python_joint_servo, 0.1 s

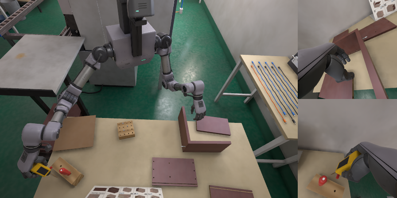R joints 31 51 82 25 -86 46, 531 -670 1043, 9 6 -99, 57 -82 0, 35, tips 12 22 124, 23 71 126, 5 73 125, -13 69 122, -32 66 109. L joints 16 5 117 10 -97 -2, 516 272 940, 0 -2 -100, -99 13 0, 36, tips 15 -21 125, 23 -72 125, 5 -73 125, -13 -73 121, -34 -73 109. Torso joints 444. Base. Camera 891 -275 1855, -55 27 -79, 40 92 3
right.servo_j([0.547, 0.890, 1.423, 0.428, -1.495, 0.802])
right.gripper.move(0.035)
right.move_thumb(0.012, 0.022, 0.124)
right.move_index(0.023, 0.071, 0.126)
right.move_middle(0.005, 0.073, 0.125)
right.move_ring(-0.013, 0.069, 0.122)
right.move_little(-0.032, 0.066, 0.109)
left.servo_j([0.283, 0.081, 2.050, 0.171, -1.687, -0.041])
left.gripper.move(0.036)
left.move_thumb(0.015, -0.021, 0.125)
left.move_index(0.023, -0.072, 0.125)
left.move_middle(0.005, -0.073, 0.125)
left.move_ring(-0.013, -0.073, 0.121)
left.move_little(-0.034, -0.073, 0.109)
torso.move(0.444)
base.move(0.000, 0.000, 0.000)

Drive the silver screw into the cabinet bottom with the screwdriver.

right.servo_j([0.677, 0.791, 1.327, 0.365, -1.548, 0.873])
right.gripper.move(0.020)
right.move_thumb(0.022, 0.078, 0.091)
right.move_index(0.020, 0.038, 0.111)
right.move_middle(0.005, 0.053, 0.118)
right.move_ring(-0.012, 0.059, 0.119)
left.servo_j([0.412, 0.041, 1.900, 0.198, -1.665, -0.102])
left.move_middle(0.005, -0.072, 0.125)
left.move_little(-0.034, -0.073, 0.110)
